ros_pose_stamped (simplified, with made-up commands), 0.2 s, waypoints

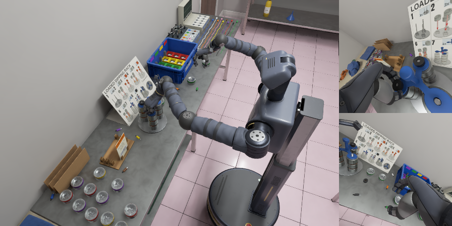R 520 -331 312, 1 9 -100, 100 -10 0, 42, tips 15 18 125, 24 75 126, 6 75 125, -10 40 66, -22 39 60. L 695 50 183, 0 1 -100, -62 -79 0, 28, tips 15 -24 124, 24 -68 125, 6 -66 125, -10 -40 66, -22 -39 59. Base. Camera 116 939 1305, 31 -60 -74, -91 -42 -4
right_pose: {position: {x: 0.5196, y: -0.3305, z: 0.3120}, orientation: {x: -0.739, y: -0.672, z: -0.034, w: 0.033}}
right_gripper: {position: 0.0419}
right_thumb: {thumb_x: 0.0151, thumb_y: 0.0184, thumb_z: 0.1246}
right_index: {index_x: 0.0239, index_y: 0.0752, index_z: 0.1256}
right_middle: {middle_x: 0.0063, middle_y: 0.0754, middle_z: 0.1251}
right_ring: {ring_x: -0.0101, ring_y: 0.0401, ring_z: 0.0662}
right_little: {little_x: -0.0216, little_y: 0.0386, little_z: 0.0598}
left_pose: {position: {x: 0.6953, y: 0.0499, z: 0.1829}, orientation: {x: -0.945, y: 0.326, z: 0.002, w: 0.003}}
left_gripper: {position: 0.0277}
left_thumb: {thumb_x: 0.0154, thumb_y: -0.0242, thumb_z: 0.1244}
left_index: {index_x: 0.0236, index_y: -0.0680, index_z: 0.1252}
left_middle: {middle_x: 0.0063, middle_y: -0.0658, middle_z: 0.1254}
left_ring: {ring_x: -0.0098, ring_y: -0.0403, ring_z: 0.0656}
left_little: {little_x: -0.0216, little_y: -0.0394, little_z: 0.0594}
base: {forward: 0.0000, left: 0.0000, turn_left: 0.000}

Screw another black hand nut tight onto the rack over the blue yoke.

right_pose: {position: {x: 0.5201, y: -0.3304, z: 0.3123}, orientation: {x: -0.738, y: -0.673, z: -0.033, w: 0.032}}
right_gripper: {position: 0.0421}
right_thumb: {thumb_x: 0.0149, thumb_y: 0.0177, thumb_z: 0.1245}
right_index: {index_x: 0.0239, index_y: 0.0759, index_z: 0.1256}
right_middle: {middle_x: 0.0063, middle_y: 0.0755, middle_z: 0.1250}
right_ring: {ring_x: -0.0101, ring_y: 0.0411, ring_z: 0.0655}
right_little: {little_x: -0.0214, little_y: 0.0386, little_z: 0.0599}
left_pose: {position: {x: 0.6961, y: 0.0481, z: 0.1829}, orientation: {x: -0.897, y: 0.442, z: 0.000, w: -0.001}}
left_gripper: {position: 0.0114}
left_thumb: {thumb_x: 0.0164, thumb_y: -0.0402, thumb_z: 0.1204}
left_index: {index_x: 0.0226, index_y: -0.0590, index_z: 0.1232}
left_middle: {middle_x: 0.0063, middle_y: -0.0589, middle_z: 0.1224}
left_ring: {ring_x: -0.0098, ring_y: -0.0403, ring_z: 0.0630}
left_little: {little_x: -0.0206, little_y: -0.0395, little_z: 0.0564}
base: {forward: 0.0002, left: 0.0000, turn_left: -0.001}
